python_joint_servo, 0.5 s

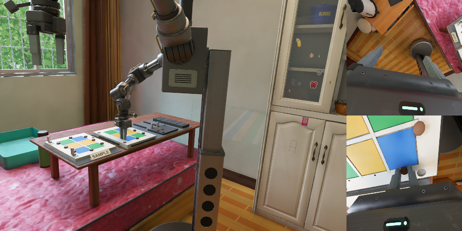R joints 60 36 -102 101 -65 -29 97, 401 -244 830, 0 0 -100, -81 59 0, 20. L joints -16 133 16 105 -72 38 123, 420 507 1311, 0 0 -100, 0 -100 0, 110. Torso joints 888. Base. Camera 45 1178 1337, 3 -97 -24, -100 -4 5
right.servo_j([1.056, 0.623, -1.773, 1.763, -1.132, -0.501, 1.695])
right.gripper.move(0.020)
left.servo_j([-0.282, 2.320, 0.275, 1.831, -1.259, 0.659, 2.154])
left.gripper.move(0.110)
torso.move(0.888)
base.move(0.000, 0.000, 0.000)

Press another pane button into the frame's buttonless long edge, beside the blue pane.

right.servo_j([1.037, 0.615, -1.776, 1.726, -1.105, -0.502, 1.660])
right.gripper.move(0.000)
left.servo_j([-0.288, 2.323, 0.277, 1.827, -1.257, 0.660, 2.155])
